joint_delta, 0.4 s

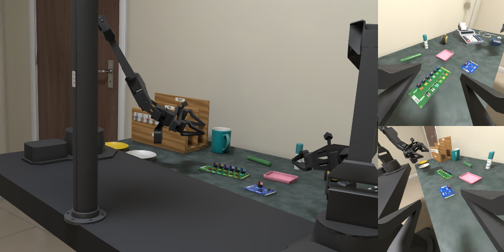R joints 24 16 132 109 55 31, 371 -162 909, 18 92 -35, 98 -18 3, 66. L joints 29 -2 152 163 38 -4, 378 254 921, 70 -59 -39, -70 -68 -21, 66. Camera -690 -840 1230, 67 72 -19, 74 -67 4

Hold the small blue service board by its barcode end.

R576549368390377652500 L545579347266344715500
